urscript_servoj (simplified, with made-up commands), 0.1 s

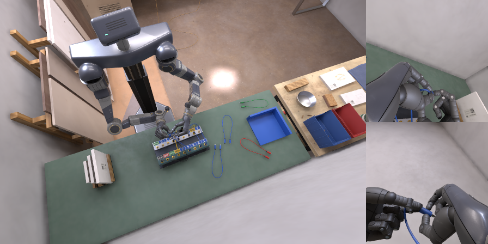R joints 1 42 -95 79 -80 -97 150, 515 92 1157, 92 38 10, 18 -63 75, 3, tips 18 33 106, 18 58 108, 6 45 62, -10 43 56, -22 42 51. L joints 71 42 -71 115 73 -55 60, 503 114 1174, 7 -94 -34, -98 -12 14, 0, tips 15 -36 124, 17 -55 126, 6 -44 65, -10 -42 58, -22 -41 52. Torso joints 695. Base. Camera 782 64 2131, -32 13 -94, 34 94 1
right: servoj([0.0137, 0.7265, -1.6617, 1.3755, -1.3936, -1.6988, 2.6230])
right: rq_move(247)
right: set_thumb([0.018, 0.033, 0.106])
right: set_index([0.018, 0.058, 0.108])
right: set_middle([0.006, 0.045, 0.062])
right: set_ring([-0.010, 0.043, 0.056])
right: set_little([-0.022, 0.042, 0.051])
left: servoj([1.2322, 0.7367, -1.2420, 2.0059, 1.2752, -0.9661, 1.0388])
left: rq_move(255)
left: set_thumb([0.015, -0.036, 0.124])
left: set_index([0.017, -0.055, 0.126])
left: set_middle([0.006, -0.044, 0.065])
left: set_ring([-0.010, -0.042, 0.058])
left: set_little([-0.022, -0.041, 0.052])
set_torso([0.695])
set_base([0.000, 0.000, 0.0000])

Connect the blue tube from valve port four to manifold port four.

right: servoj([0.0121, 0.7272, -1.6599, 1.3740, -1.3922, -1.6982, 2.6230])
right: rq_move(231)
right: set_thumb([0.019, 0.027, 0.107])
right: set_index([0.018, 0.064, 0.107])
right: set_middle([0.006, 0.045, 0.064])
right: set_ring([-0.010, 0.042, 0.057])
right: set_little([-0.021, 0.041, 0.051])
left: rq_move(254)
left: set_thumb([0.016, -0.043, 0.122])
left: set_index([0.018, -0.046, 0.123])
left: set_ring([-0.010, -0.042, 0.057])
left: set_little([-0.021, -0.042, 0.052])
set_base([0.000, 0.000, -0.0003])
